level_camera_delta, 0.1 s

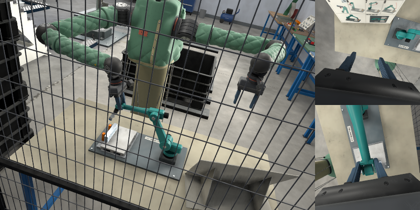R -68 674 1000, 29 95 -8, -27 0 -96, 38. L 505 526 944, -1 100 0, -96 -1 27, 66. Base. Camera 929, 9 54 84, 99 -17 0

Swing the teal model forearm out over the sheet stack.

R478539506497500487490 L499499500500500500500 B500500500
